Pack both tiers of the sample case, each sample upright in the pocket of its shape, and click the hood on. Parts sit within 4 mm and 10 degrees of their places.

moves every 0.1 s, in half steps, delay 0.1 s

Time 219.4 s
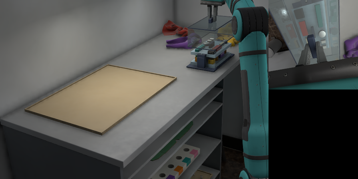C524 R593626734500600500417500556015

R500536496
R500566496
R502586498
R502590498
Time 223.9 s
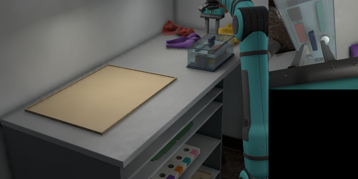C524 R593641734500600500417500556040

hold
hold
hold
hold
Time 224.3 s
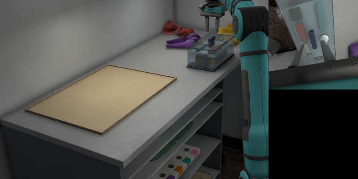C524 R593640734500600500417500556040

hold
hold
hold
hold
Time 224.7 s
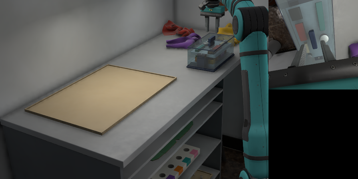C524 R593640734500600500417500556040

hold
hold
hold
hold
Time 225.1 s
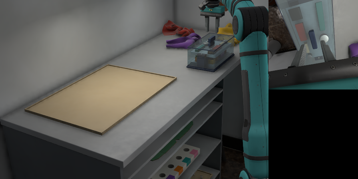C524 R593640734500600500417500556040

done
